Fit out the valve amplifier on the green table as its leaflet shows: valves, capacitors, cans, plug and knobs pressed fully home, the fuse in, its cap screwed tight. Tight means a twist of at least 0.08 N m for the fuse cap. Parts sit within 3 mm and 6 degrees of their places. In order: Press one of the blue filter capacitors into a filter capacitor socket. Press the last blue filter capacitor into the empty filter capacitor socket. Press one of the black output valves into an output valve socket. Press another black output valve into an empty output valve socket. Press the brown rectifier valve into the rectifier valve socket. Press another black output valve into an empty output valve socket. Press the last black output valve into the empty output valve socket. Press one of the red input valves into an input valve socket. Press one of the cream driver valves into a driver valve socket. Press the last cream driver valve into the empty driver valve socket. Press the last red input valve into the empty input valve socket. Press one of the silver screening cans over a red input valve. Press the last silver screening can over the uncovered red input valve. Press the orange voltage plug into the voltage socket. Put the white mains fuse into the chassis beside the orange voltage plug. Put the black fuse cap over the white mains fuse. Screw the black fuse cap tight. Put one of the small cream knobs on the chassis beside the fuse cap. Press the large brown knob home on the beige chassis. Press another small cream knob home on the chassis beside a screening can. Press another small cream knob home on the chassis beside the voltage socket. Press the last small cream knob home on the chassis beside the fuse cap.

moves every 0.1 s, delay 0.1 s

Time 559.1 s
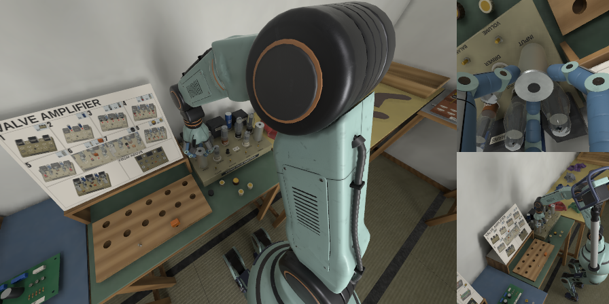C550 R470620350499600502411499545036t500476645i523513645m477514645e521517291

R500506500
R500506500
R500508500
R500510500
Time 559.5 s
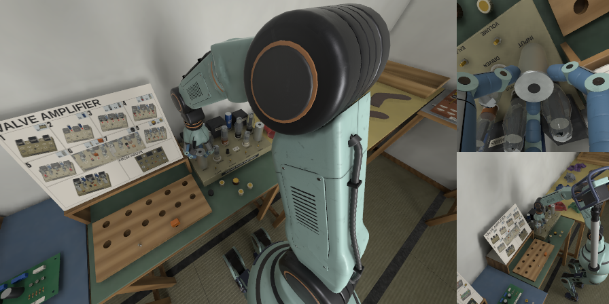C550 R470621351499600502411498545036t500476644i523514645m477514645e521518291

R500512500t500533480m542475466
R500514500
R499515500
R499518500
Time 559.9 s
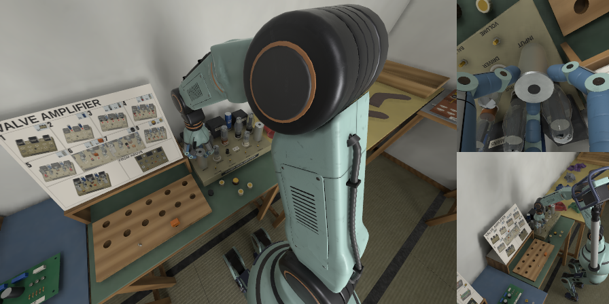C549 R470622351499600502411498545035t500476644i522514645m477514645e520518292

R499501501
hold
hold
R500501500
